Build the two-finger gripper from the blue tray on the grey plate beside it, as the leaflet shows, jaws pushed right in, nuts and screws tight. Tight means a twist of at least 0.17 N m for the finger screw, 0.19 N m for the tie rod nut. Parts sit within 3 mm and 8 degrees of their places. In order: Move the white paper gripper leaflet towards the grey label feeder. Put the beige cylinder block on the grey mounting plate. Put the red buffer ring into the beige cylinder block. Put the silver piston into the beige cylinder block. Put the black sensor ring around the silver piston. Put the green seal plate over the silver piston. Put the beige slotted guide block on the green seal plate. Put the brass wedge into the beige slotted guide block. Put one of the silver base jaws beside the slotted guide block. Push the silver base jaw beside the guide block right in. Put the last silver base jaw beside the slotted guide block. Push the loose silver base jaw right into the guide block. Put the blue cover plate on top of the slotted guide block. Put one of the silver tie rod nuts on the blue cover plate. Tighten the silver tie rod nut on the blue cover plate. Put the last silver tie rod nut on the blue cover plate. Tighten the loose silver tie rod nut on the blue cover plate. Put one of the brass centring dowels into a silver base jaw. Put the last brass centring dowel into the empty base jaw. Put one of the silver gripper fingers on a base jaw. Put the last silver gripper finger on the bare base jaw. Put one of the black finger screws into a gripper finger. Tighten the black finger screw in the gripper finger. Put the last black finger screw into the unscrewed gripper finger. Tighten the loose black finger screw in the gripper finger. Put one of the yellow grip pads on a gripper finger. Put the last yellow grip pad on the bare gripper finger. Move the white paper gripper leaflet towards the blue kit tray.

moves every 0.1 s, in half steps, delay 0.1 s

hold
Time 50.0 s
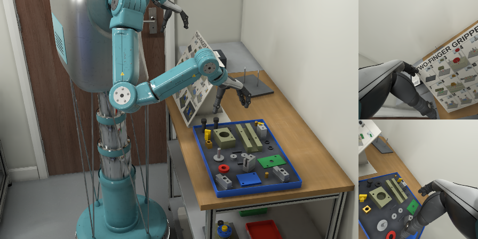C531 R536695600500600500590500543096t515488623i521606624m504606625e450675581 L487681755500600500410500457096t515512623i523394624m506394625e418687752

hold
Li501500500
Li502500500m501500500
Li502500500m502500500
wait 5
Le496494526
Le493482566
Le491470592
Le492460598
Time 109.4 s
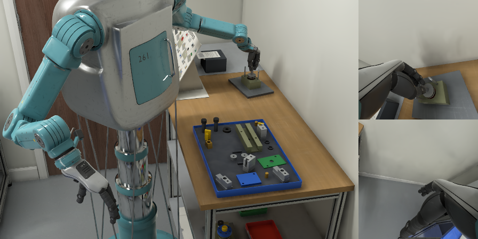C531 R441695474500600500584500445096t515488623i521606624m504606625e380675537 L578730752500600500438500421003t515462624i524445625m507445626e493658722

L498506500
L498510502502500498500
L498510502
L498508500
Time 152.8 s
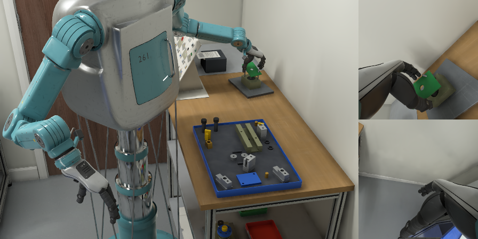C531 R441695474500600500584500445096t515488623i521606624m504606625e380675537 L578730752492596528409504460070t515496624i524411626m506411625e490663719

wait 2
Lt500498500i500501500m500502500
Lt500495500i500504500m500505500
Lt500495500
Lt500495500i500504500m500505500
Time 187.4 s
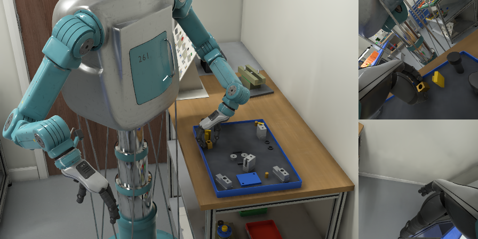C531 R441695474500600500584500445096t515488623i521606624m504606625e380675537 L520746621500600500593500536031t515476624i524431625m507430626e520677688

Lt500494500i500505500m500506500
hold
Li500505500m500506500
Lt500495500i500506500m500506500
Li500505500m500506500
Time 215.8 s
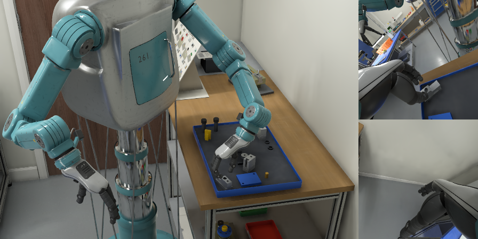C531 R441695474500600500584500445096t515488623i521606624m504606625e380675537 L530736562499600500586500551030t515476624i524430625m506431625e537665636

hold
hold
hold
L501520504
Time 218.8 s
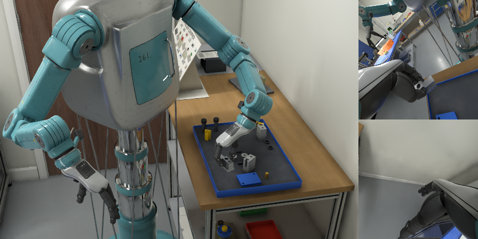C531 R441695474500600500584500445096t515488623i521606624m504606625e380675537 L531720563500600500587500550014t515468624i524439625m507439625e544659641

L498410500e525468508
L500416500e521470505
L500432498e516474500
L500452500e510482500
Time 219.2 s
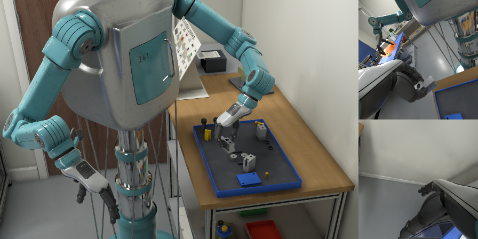C531 R441695474500600500584500445096t515488623i521606624m504606625e380675537 L531702563500600500586500550014t515468624i524439625m507439625e548653642

L500476500e506490501
L500490500500500500500
hold
hold
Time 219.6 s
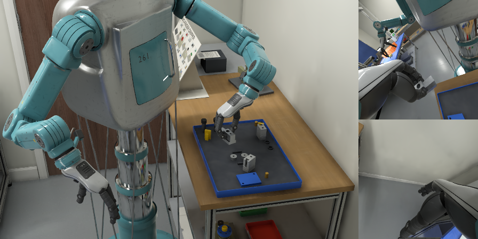C531 R441695474500600500584500445096t515488623i521606624m504606625e380675537 L531697563500600500586500550014t515468624i524439625m507439625e549652642

L500500500
Lt503485496m499507497
hold
L498500500
hold
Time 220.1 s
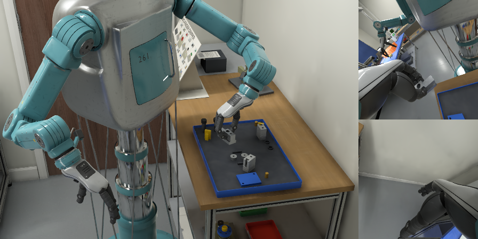C531 R441695474500600500584500445096t515488623i521606624m504606625e380675537 L531698563500600500586500550014t516467624i524439625m506439625e549652642

hold
hold
B499502504
B496507514
B492513529
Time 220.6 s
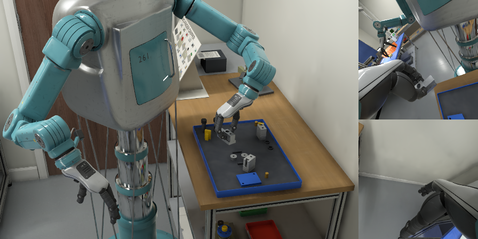C531 R442696474500600500584500446096t515488623i521606624m504606625e381675537 L531698564500600500586500551014t516467624i524439625m506439625e549652645

B488520544
B484525556
Lt501486495 B481529564
B480531568
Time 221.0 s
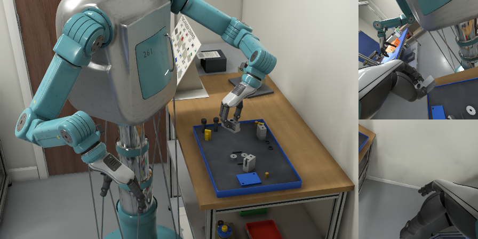C531 R463696486500600500591500459096t515488623i521606624m504606625e395675540 L537698588500600500578500563014t516467624i524439625m506439625e542652674

B480531568
L500498500 B481529565
B483526559
B486522549
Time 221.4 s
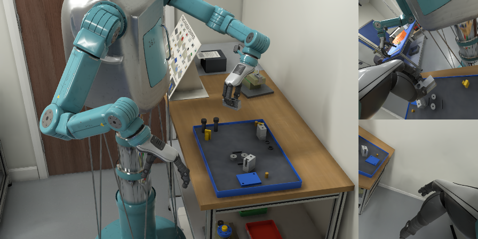C531 R488695509500600500598500478096t515488623i521606624m504606625e410675546 L540698624500600500563500578014t516467624i524439625m506439625e527652708

B490516536
B495510522
hold
hold
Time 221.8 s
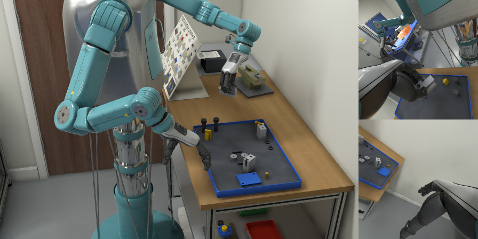C531 R498695521500600500599500488096t515488623i521606624m504606625e416675550 L539698640500600500555500584014t516467624i524439625m506439625e520652719

hold
hold
hold
hold
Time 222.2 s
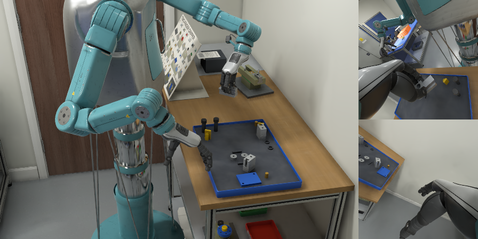C531 R498695520500600500599500488096t515488623i521606624m504606625e415675549 L539698639500600500555500583014t516467624i524439625m506439625e521652719

hold
hold
hold
L509488516500492500500t500486496
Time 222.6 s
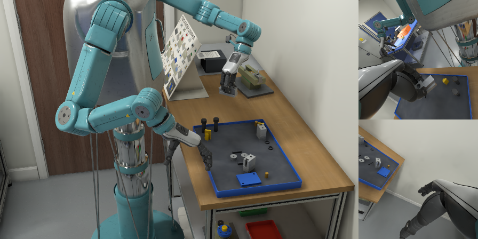C531 R498695520500600500599500488096t515488623i521606624m504606625e415675549 L539698639500600500555500583014t516467624i524439625m506439625e521652719

L520482534500482500500
L540492562500466500500
L554508587500452500500
L562516604500444500500
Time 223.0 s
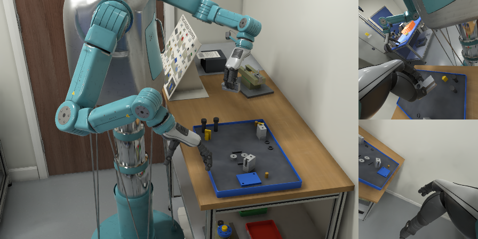C531 R498695520500600500599500488096t515488623i521606624m504606625e415675549 L545696649500600500539500592014t515467624i524439625m506439625e518651730

L560516610500442500500
L556518612500440500500
L553518613500440500500
L548518616500440500500e453484575
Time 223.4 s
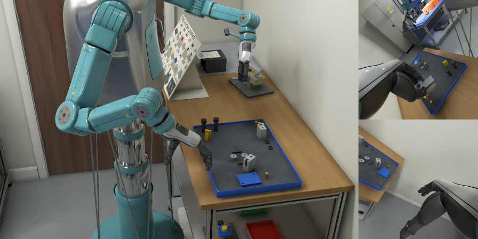C531 R498695520500600500599500488096t515488623i521606624m504606625e415675549 L557700672499600500497500600014t515467624i524439625m506439625e508651748

L543518617500438500500e452480569
L537520618500438500500e449482562
L533522620501438498500e451484553
L528522621501438498500e451482549
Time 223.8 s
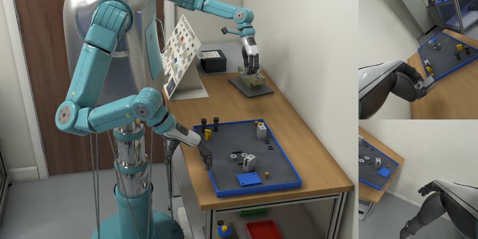C531 R498695520500600500599500488096t515488623i521606624m504606625e415675549 L566705697499600499454500589014t515467624i524439625m506439625e498647761

L525520622500438500500e455480544
L518522625500438500500e458478539
L512522626501438498500
L506522624501438498500
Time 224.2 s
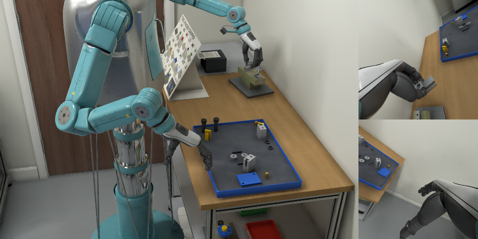C531 R498695520500600500599500488096t515488623i521606624m504606625e415675549 L571710723500600499419500559014t515467624i524439625m506439625e489643769

L502522623500438500500
L496524624500440500500
L492524624500440500500
L485524623500440500500
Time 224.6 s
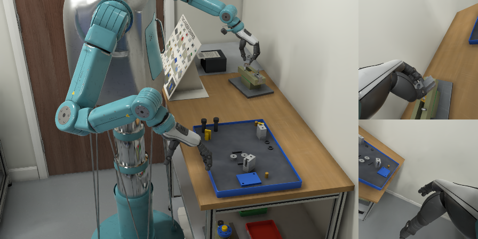C531 R498695520500600500599500488096t515488623i521606624m504606625e415675549 L571714746500600499403500523014t515467624i524439625m506439625e483640773

L483522622501440498500
L480526620503442500500
L480530610502448501500
L484546576500464500500
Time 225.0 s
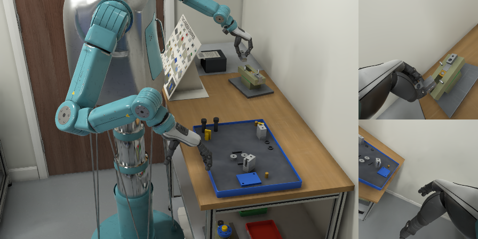C531 R498695520500600500599500488096t515488623i521606624m504606625e415675549 L567721775500600500403500476014t515467624i524439625m506439625e478640775

L491558540500480500500
L495558514502492501500
L500546503
L501528498
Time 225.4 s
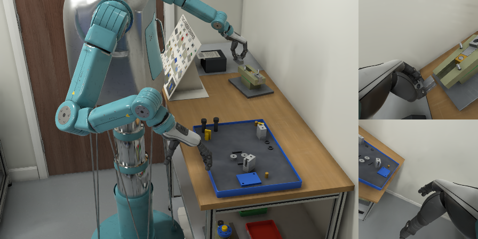C531 R498695520500600500599500488096t515488623i521606624m504606625e415675549 L565732783500600499407500463014t515467624i524439625m506439625e480647771

hold
hold
hold
hold
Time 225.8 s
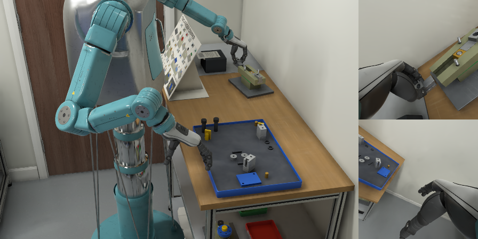C531 R498695520500600500599500488096t515488623i521606624m504606625e415675549 L565735783500600500407500463014t515467624i524439625m506439625e481648770

Lt502485495m500506498
L500496500
hold
hold
hold
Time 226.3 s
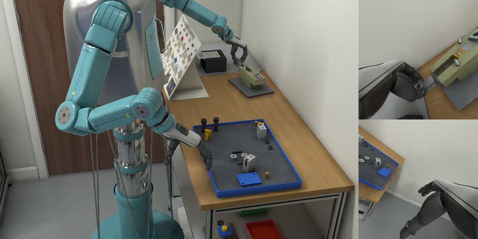C531 R498695520500600500599500488096t515488623i521606624m504606625e415675549 L565734783500600500407500463014t515467624i524439625m506438626e481648770

L505498496500508500500
L509498494500516500500
L509496494500518500500
L506496495502516501500
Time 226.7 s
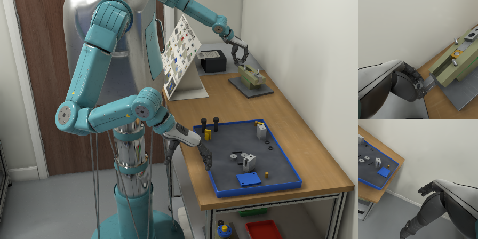C531 R498695520500600500599500488096t515488623i521606624m504606625e415675549 L566734783500600500405500470014t515467624i524439625m506438626e482648770

L505496496502510501500
L503498495
L503498495
L504498498
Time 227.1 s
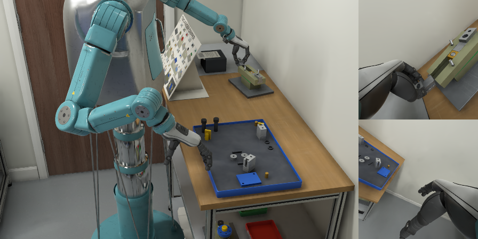C531 R498695520500600500599500488096t515488623i521606624m504606625e415675549 L567734781499600501403500476014t515467624i524439625m506438626e483648770

L504498501
L504498501500498500500
L502498497500494500500
L499498494500490500500
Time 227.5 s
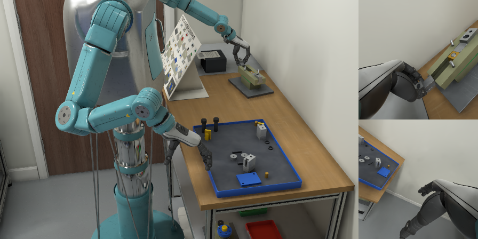C531 R498695520500600500599500488096t515488623i521606624m504606625e415675549 L568734782499600500403500475014t515467624i524439625m506438626e483648769

L496498492500488500500e498496503
L497498491500486500500
L498498489498486499500
L499498487498488499500
